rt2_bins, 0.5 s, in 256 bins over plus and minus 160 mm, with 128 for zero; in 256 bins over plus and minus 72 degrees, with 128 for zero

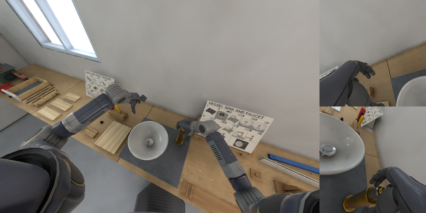R 467 -97 1021, 0 -1 -100, 74 67 0, 55, tips 15 12 124, 24 81 126, 6 81 126, -10 41 66, -21 40 59. L 520 212 1174, 0 0 -100, -100 0 0, 69, tips 15 -5 125, 24 -88 126, 6 -88 125, -10 -40 66, -21 -39 60. Base. Camera 110 11 1679, 65 8 -76, 13 -99 0

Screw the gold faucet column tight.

0 128 127 128 128 128 228 109 128 128 128 128 128 128 128 128 128 128 128 128 128 127 129 128 127 128 128 128 128 71 128 128 128 128 128 128 128 128 128 128 128 128 128 128 128 128 128 128
